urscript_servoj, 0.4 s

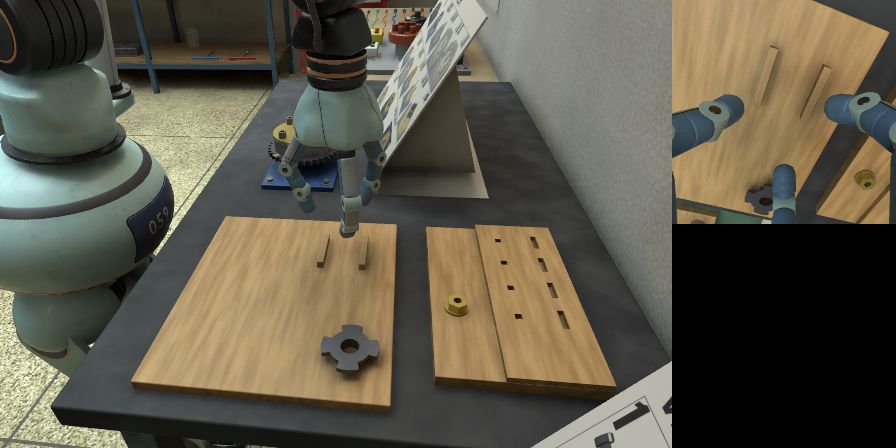R joints 21 19 116 5 39 -13, 387 -148 951, -1 1 -100, 98 -20 -1, 61, tips 0 -39 147, 34 20 147, -33 19 147. Torso joints 282. Base. Camera 443 -610 1246, -11 82 -57, 99 11 -3
servoj([0.3591, 0.3230, 2.0277, 0.0833, 0.6824, -0.2184])
rq_move(145)
set_thumb([0.000, -0.039, 0.147])
set_index([0.034, 0.020, 0.147])
set_middle([-0.033, 0.019, 0.147])
set_torso([0.282])
set_base([0.000, 0.000, 0.0000])

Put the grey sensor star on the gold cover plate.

servoj([0.5506, 0.4912, 1.7844, 0.0956, 0.7650, -1.1691])
rq_move(144)
set_thumb([0.000, -0.039, 0.146])
set_middle([-0.033, 0.020, 0.146])
set_base([0.000, 0.000, -0.0001])
